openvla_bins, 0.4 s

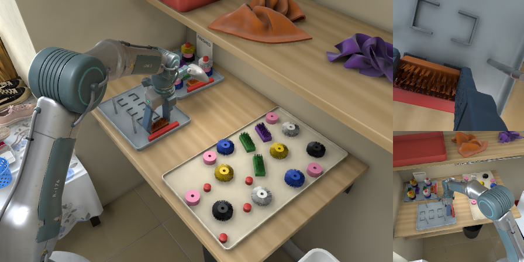R -109 -47 1152, -5 59 80, 77 -49 41, 66. Base. Camera 816, -1 -71 -70

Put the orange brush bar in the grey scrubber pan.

130 132 132 113 130 126 162 128 128 128
